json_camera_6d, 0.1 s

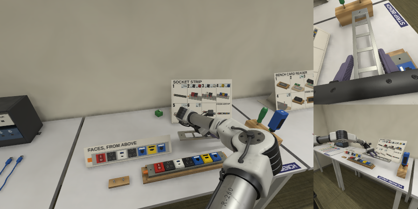R 311 147 770, 81 44 38, 11 52 -84, 58. Base. Camera 645, 0 -85 -53
{"arm": {"position": [0.311, 0.147, 0.770], "rotation": [0.573, -0.727, -0.379, 0.107, 0.524, -0.845], "gripper": 0.058}, "base": [0.000, 0.000, 0.000]}

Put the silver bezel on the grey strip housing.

{"arm": {"position": [0.310, 0.146, 0.768], "rotation": [0.571, -0.727, -0.381, 0.108, 0.526, -0.844], "gripper": 0.048}, "base": [-0.031, 0.030, 0.001]}
